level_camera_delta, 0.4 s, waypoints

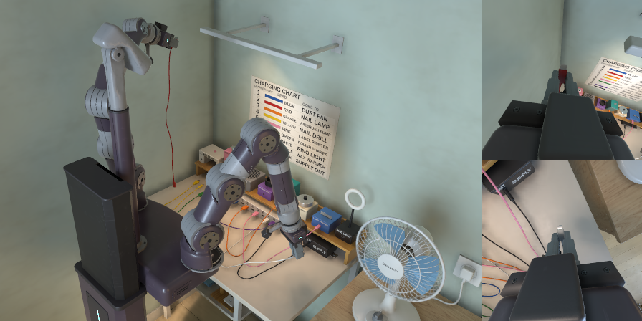R 236 1045 1164, 27 96 4, 42 -8 -90, 11. L -225 480 1616, 39 42 82, 87 11 -48, 15. Base. Camera 1154, 2 51 86, 100 -4 0

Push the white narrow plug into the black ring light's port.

R598463622506459504489 L500500500500500500485 B500500500
